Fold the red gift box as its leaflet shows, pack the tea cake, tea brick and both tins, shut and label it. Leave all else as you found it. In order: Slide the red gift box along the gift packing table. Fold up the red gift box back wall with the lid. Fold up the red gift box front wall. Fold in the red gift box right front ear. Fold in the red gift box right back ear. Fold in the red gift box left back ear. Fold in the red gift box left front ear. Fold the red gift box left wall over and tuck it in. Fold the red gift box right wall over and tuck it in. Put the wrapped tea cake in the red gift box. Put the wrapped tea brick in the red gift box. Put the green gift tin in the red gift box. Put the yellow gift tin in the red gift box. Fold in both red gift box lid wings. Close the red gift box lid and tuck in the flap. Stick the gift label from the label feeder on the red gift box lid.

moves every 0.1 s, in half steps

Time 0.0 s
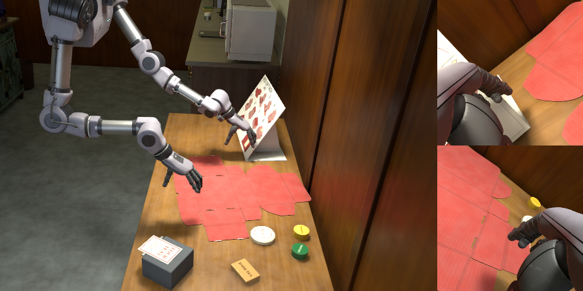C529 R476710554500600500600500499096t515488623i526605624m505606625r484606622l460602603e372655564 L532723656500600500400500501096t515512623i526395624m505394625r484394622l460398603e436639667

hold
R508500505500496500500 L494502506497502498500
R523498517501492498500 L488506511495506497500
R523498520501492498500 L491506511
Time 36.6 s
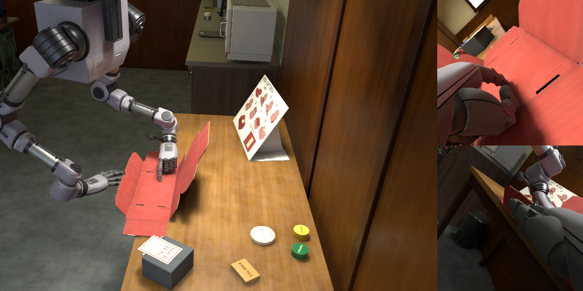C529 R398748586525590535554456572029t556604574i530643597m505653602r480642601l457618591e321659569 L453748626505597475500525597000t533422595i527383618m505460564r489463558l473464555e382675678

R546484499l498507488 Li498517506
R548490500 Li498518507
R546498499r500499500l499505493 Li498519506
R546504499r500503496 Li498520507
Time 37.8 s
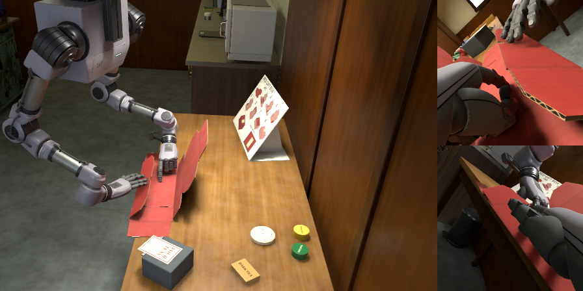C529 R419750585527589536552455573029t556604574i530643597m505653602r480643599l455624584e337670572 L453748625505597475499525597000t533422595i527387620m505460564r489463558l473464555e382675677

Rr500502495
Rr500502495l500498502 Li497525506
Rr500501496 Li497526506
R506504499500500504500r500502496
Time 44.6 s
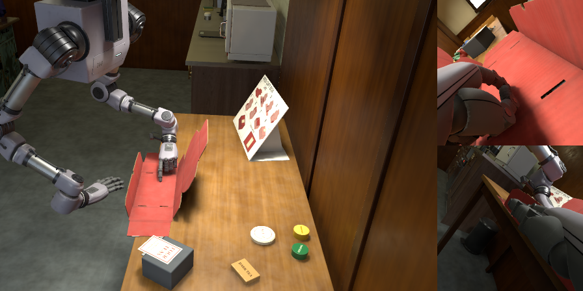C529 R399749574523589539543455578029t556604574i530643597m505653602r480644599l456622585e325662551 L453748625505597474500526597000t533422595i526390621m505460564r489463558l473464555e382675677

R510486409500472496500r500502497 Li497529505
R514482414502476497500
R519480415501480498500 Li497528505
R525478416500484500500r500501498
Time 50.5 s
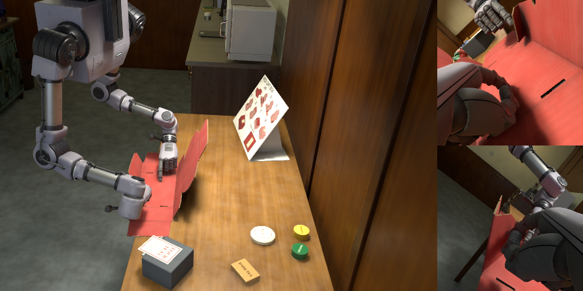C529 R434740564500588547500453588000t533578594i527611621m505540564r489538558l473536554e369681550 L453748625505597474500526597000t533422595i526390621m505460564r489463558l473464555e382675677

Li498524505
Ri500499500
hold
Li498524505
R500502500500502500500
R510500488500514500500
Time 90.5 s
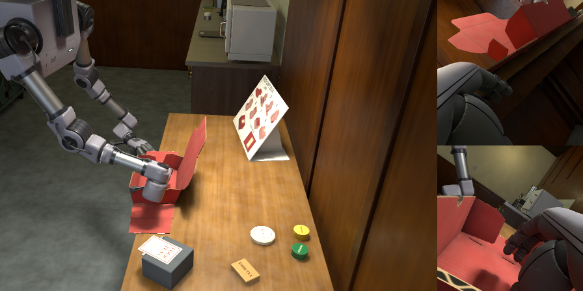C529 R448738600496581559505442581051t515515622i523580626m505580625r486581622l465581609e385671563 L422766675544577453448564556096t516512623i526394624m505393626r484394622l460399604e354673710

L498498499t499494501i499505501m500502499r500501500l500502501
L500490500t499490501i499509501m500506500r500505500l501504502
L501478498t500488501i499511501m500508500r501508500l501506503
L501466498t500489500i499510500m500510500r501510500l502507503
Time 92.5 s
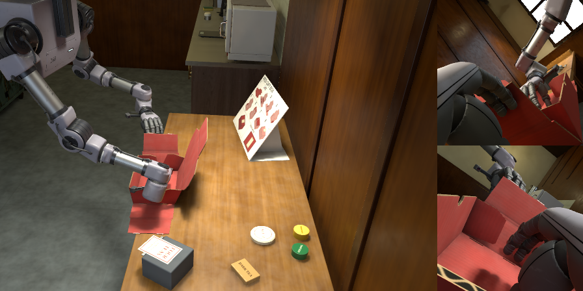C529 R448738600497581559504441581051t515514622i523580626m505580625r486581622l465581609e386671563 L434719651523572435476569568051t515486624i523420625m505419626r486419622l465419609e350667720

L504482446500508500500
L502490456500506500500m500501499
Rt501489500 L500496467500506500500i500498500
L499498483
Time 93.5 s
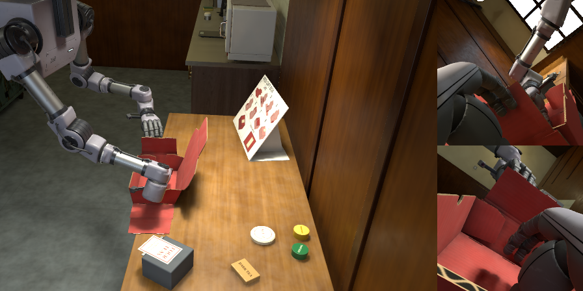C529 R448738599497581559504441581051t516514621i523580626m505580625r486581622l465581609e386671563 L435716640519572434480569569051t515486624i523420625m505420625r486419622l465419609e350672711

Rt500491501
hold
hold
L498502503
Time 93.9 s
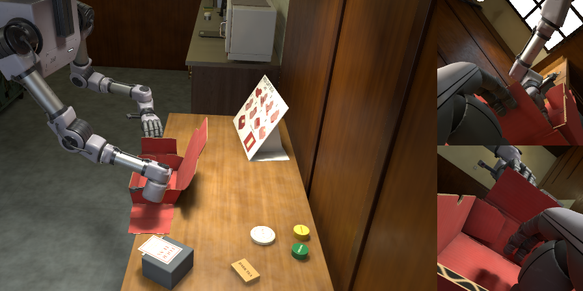C529 R448738599497581559504442581051t516515622i523580626m505580625r486581622l465581609e386671563 L435716640519572433480569569051t515486624i524419626m505420625r486419622l465419609e350672711

Rt499491501 L497504524500496500500
L494510546500492500500
Rt499491501 L491520566500490500500i500499499
R493506503t499492501 L491530570500488500500
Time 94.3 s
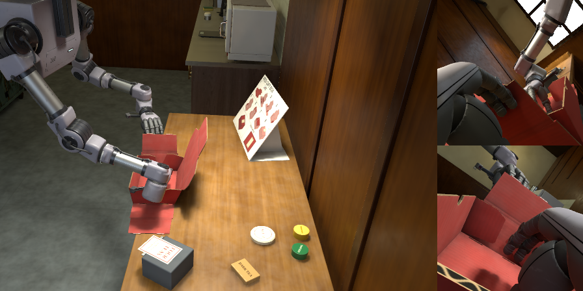C529 R448738599497581559504442581050t516515622i523580626m505580625r486581622l465581609e386671563 L434718649523572434477569568052t515486624i524419626m505420625r486419622l465419609e350668719

R493494503 L491542570502486501500
R493482503 L491548563503484502500i500501500
R496474500t500495500 L491548551505484503500
R500468496501500498500t500503501 L492540538503488502500
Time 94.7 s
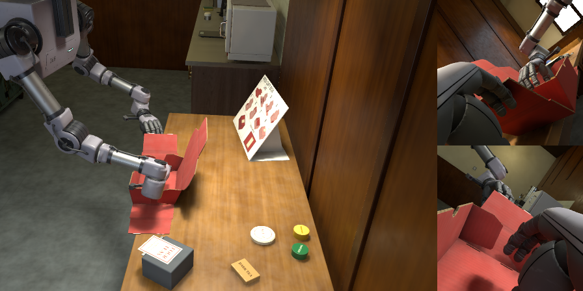C529 R447734599497581559505441581057t515508623i523580626m505580625r486581622l465581609e382673564 L432729663529574439468567566051t515486624i524419625m505420625r486419622l465419609e349663725

R512460474495504492500t500505501 L498526522503492499500
R521454449488506485500
R520454435486508481500
R521452430484508480500
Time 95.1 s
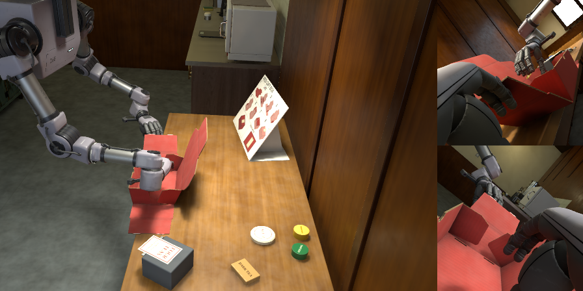C529 R452725588509585552502448585053t515513624i524580626m505580625r486581622l465581609e376676561 L432731665531574440467567566051t515486624i524420625m505420625r486419622l465419609e349663725

R517452433484510480500
R516454434484512480500
R514456433482512479500
R514460433481512481500
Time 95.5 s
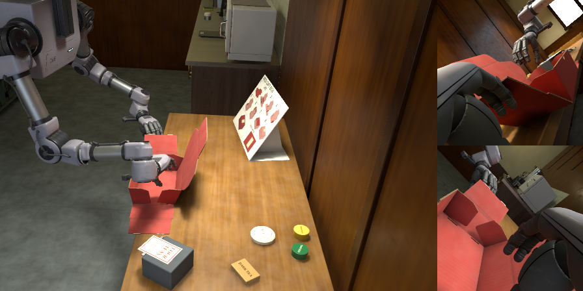C529 R455716575523588541503458591053t515513624i523580626m505580625r486581622l465581609e370677554 L432731665531574440466567566051t515486624i524420625m505420625r486419622l465419609e349663725

R513470446485508483500
R508482465490504489500
R504492483
hold
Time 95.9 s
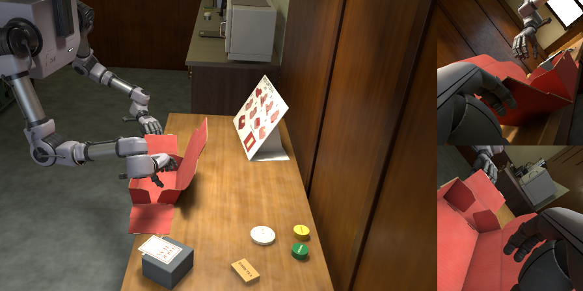C529 R457711567532589533503465593053t515513624i523580626m505580625r486581622l465581609e367677549 L432731665531574440467567566051t515486624i524420625m505420625r486419622l465419609e349663725

hold
hold
R503516499t500504501i500496500m500497500r500497500l501496500
R506532502t500506500i500497500m500499500r500496500
R510544504t501519497i499490498m500495499
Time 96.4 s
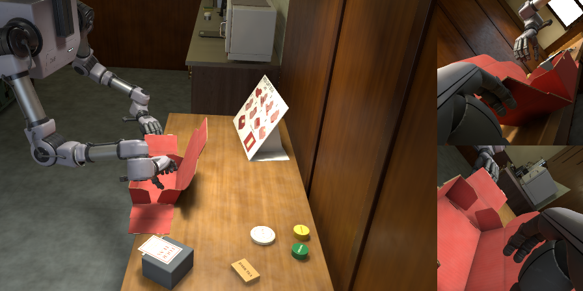C529 R458715567532589533503465593047t515516624i523578626m505579625r486579622l465578609e368677550 L432731665531574440467567566051t515486624i524420625m505420625r486419622l465419609e349663725

R510548506t500501500i500499500m500498500
R510546506t500507499i500495499m500497499r500499500
R507542507499502502500t500492502i500503501m500500501
R506536506t500495501
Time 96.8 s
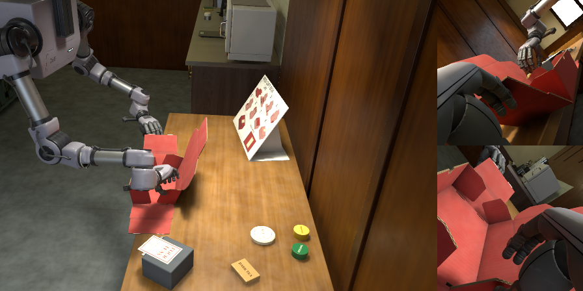C529 R460724568532589533504464593036t515523624i523573625m505576625r487577622l466577609e371676551 L432731665531574441467567566051t515486624i524420625m505420625r486419622l465419609e349663725

R506528506
R503514502
hold
hold
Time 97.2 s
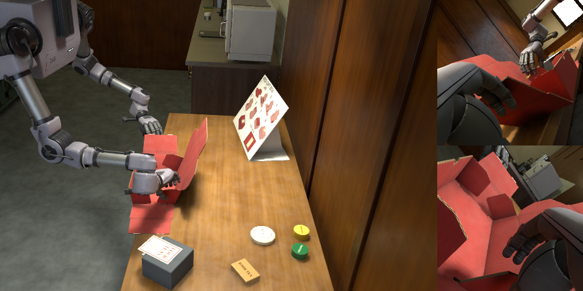C529 R461728569532589532504465594043t515518625i523576626m505576626r487577622l466577609e373676552 L432731665531574440467567566051t515486624i524420625m505420625r486419622l465419609e349663725

hold
Rt500502500i500497500m500497500r500498500l500498500
Rt500506500i499494500m500494500r500495500l501495500
R501500503l501495500
Rt500505500i499494500m500494500r500495500l501495500
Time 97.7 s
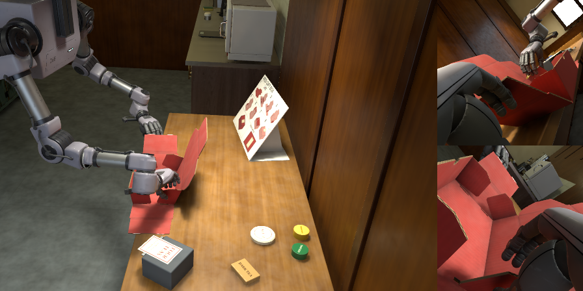C529 R461728569531589532504465594033t515523625i523570626m505571626r487572622l467572609e373676552 L432731665531574440467567566051t515486624i524420625m505420625r486419622l465419609e349663725

Rt500505500i499494500m500494500r500495500l501495500
Ri499494500m500494500r500495500l501495500
Rt500505500i499494500m500494500r500495500l501495500
Rt500505500i499493500m500494500r500495500l501495500
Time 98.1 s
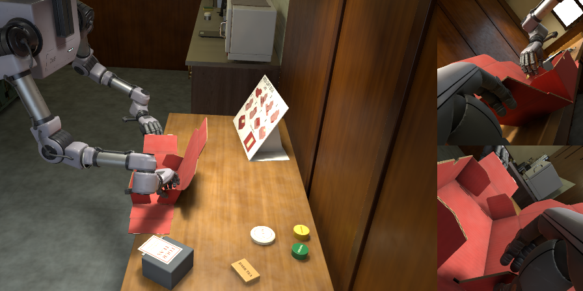C529 R461728569531589532504465594020t515528625i522563626m505563626r488566622l468566609e373676552 L432731665531574440467567566051t515486624i524420625m505420625r486419622l465419609e349663725

Rt500505500i499493500m500494500r500495500l501495500
Rt500505500i499493500m500494500r500495500l501495500
Rt500505499i499493499m500494499r500495500l501495500
Rt500506499i499493499m500494499r500495500l501495500
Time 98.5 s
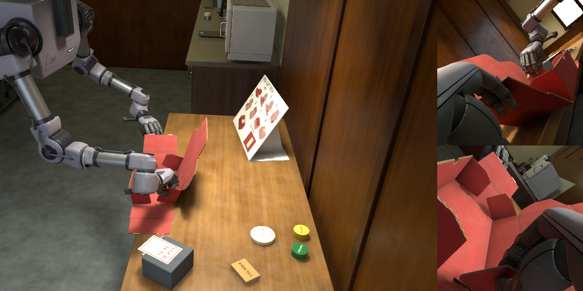C529 R461728569531589532504465594007t515533624i521554626m505556625r488561622l469560609e373676552 L432731665531574440467567566051t515486624i524420625m505420625r486419622l465419609e349663725

Rt500505500m500494500r500497500l501495500
Rt500501500i500499500m500500499r500499499l501494500
Rt501511496i500495498m500498498r500497499l502493500
Rt503523490i499490495m500495496r500496498
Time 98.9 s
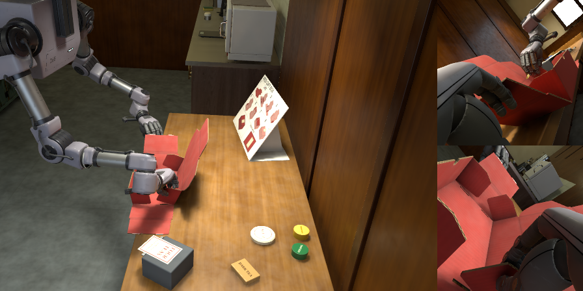C529 R461728569531589532504465594001t515537624i521550625m505555625r488560622l471552610e373676552 L432731665531574440466567566051t515486624i524420625m505420625r486419622l465419609e349663725

Rt503528487i499486493m500492496r500495498
R499500502m500492496r500495498
Ri499484492m500491496r500496499l500498500
R500500504m500491496
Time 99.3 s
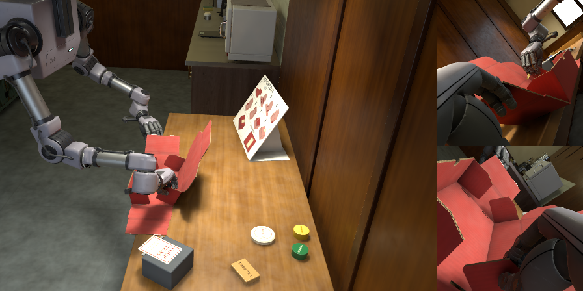C529 R460728569531589532504465594000t515539623i521551625m505554625r488558621l471550610e373676553 L432731665531574440466567566051t515486624i524420625m505420625r486419622l465419609e349663725

R500500504
R500500504
R500500504
R500500504
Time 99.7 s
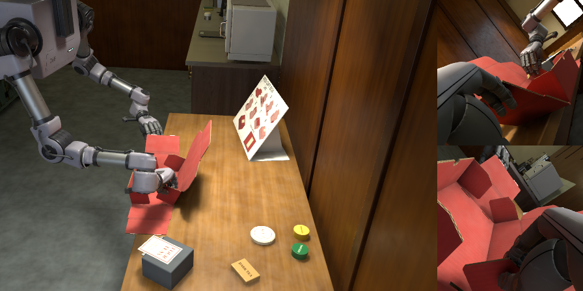C529 R460728570531589532504465594000t515539623i521551625m505553625r488557621l472549609e372676553 L432731665531574440467567566051t515486624i524420625m505420625r486419622l465419609e349663725

R500500504
hold
hold
hold
R499500502
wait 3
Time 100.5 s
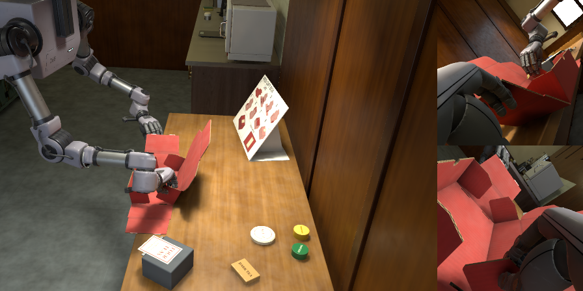C529 R460728571531589532504465594000t515539623i521551625m505553625r488557621l472549609e372677554 L432731665531574440467567566051t515486624i524420625m505420625r486419622l465419609e349663725

R496502500502500494500
R488506500501500487500
R482510498500500486500
R481512500500500486500
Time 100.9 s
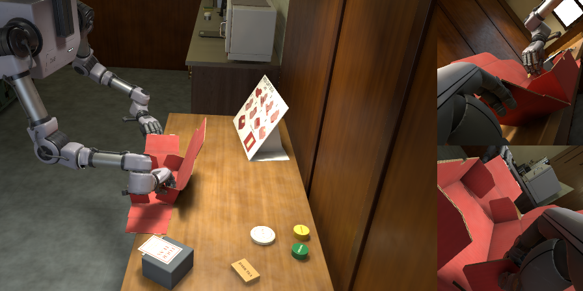C529 R458729571538587532501465594000t515539623i521551625m505553625r488557621l472549609e368678554 L432731665531574440467567566051t515486624i524420625m505420625r486419622l465419609e349663725

R486514500501500487500
R486514500501500487500t504523490i499483492r500497499
R484518499501500487500
R486518500501500487500
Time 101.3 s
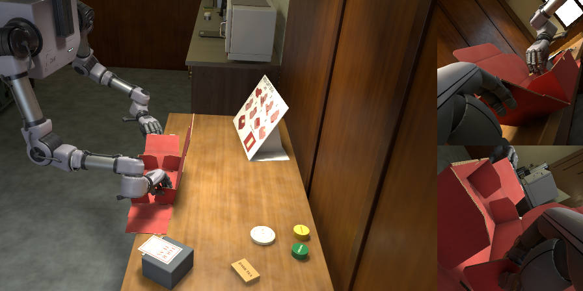C529 R456731571547582533497464593000t515539623i521551625m505553625r488557621l472549609e362679553 L432731665531574440467567566051t515486624i524420625m505420625r486419622l465419609e349663725

R491514499
hold
hold
L500500500
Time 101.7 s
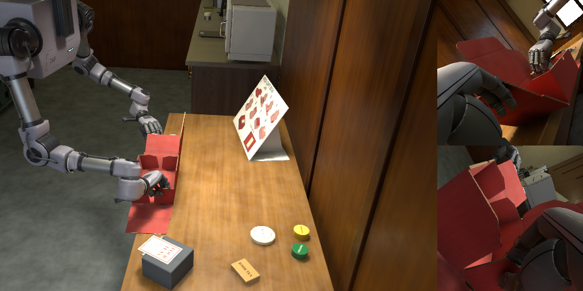C529 R455732571550580533496464593000t515539623i521551625m505553625r488557621l472549609e360680552 L432731665531574440466567566051t515486624i524420625m505420625r486419622l465419609e349663725

R500508500500500500500 L501498498
R496510500500500493500 L508488488499506502500
R491514499500500486500t505523490i499482491m500491495 L515474476497514501500
R493512500500502488500 L519464462497518498500
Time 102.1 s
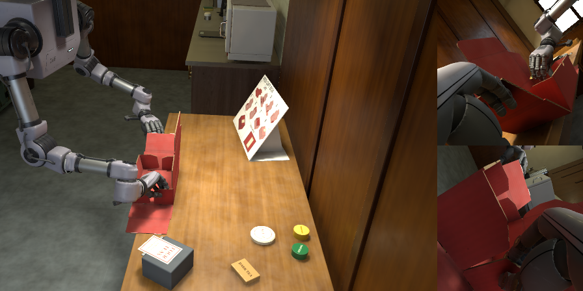C529 R454732571554577533493465593000t515539623i521551625m505553625r488557621l472549609e358680552 L433728663528574438469568567051t515486624i524420625m505420625r486419622l465419609e351664725

L517458451497520498500
L512458444498516499500
L507460440498514499500
L503470440498512499500m500500501
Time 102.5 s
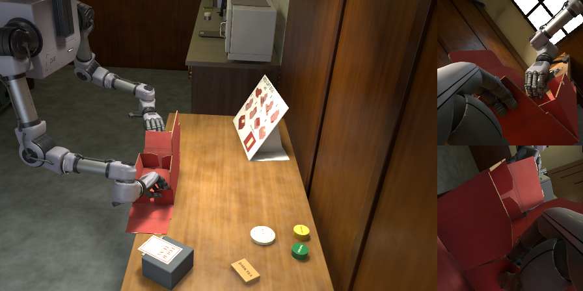C529 R454733571557576532493465593000t515539623i521551625m505553624r488556621l472549609e357680552 L436720651521572434479569569051t515486624i524420625m505420625r486419622l465419609e353668719

L502478442498510499500m500499501
L503490447500508500500
L503498450500508500500
L502510452500510500500
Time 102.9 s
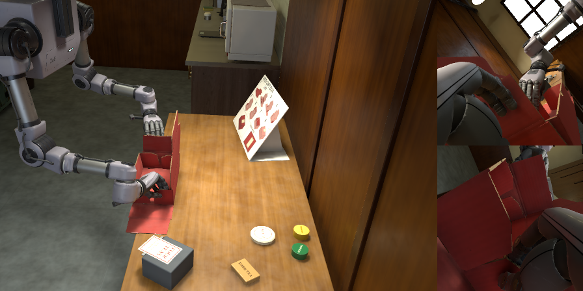C529 R454733571557576532493465593000t515539623i521551625m505553624r488556621l472549609e357680552 L436717640516572433484569570051t515486624i523421625m505419626r486419622l465419609e353674709

L504516453500512500500
L508522458500512500500
L512524463500512500500i500496501
L515522469502510501500
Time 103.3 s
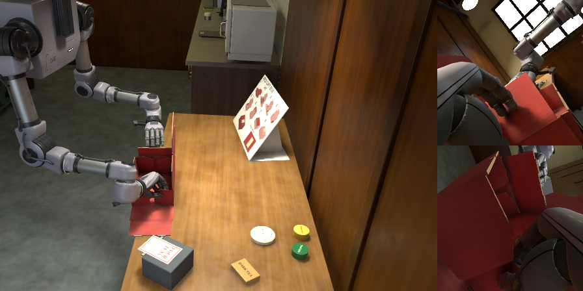C529 R454733571557576532494465594000t515539623i521551625m505553624r488556621l472549609e357680552 L438721630509572431491570571051t515486624i523421625m505419626r486419622l465419609e358679697

Ri498481490m500492496r500499500 L517520473504508500500i500495501
L511522479513508501500
L502524482521506504500
L497526486529506507500i500501499
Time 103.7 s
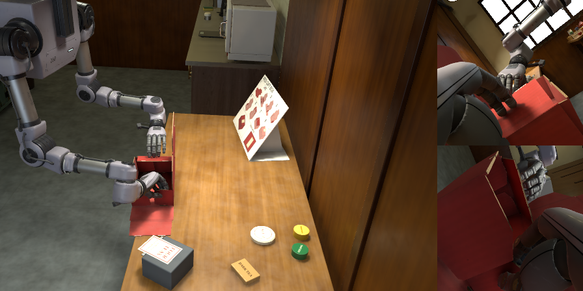C529 R454733570557576532494465594000t515539623i521551625m505553624r488556621l472549609e357680552 L439726626504578438493562578053t515486624i524418626m505419625r486419622l465419609e363681688

L495526490535508508500i500502499
L495526490536508511500m500501500
L492526490535506513500i500501500
L491528492532506513500
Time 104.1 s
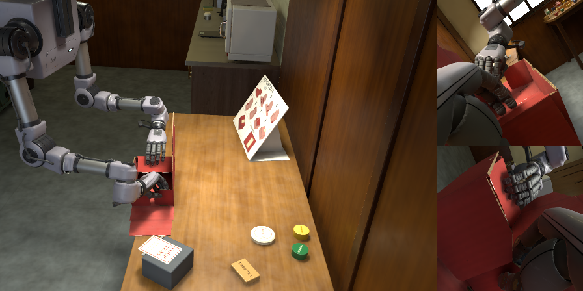C529 R454733570557576532494465594000t515539623i521551625m505553624r488556621l472549609e357680552 L439730624496590456494544590052t515486624i524419625m505418625r486419622l465419609e364682677

L493528493527506513500m500503500
L494528498520506513500
L494524498515506510500
L494516501510504506500
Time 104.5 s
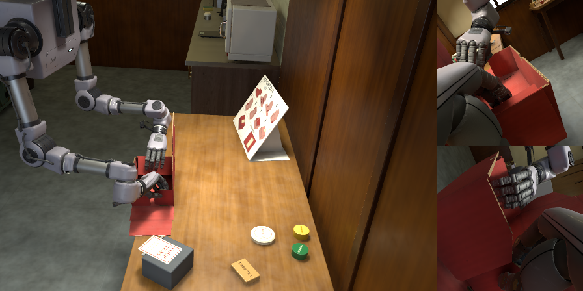C529 R454733570557576532494465594000t515539623i521551625m505553624r488556621l472549609e357680552 L437736623486595471495529596052t515486624i524419625m505419625r486419622l465419609e367682668

hold
L498504503i500501500
Lr500501499
Lm500503500
L496504502t500498500m500501500l500502500
